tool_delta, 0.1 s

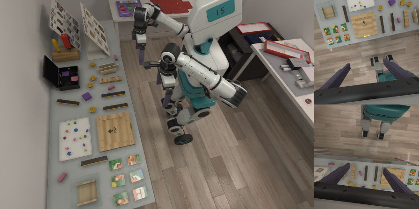R -31 752 808, 0 100 0, 21 0 -98, 128. L 95 695 487, 0 100 0, -20 0 98, 128. Base. Camera 1121, 9 85 52, 99 -10 0

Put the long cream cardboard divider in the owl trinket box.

R498500501500500500500 L502500501500500500500 B527500504
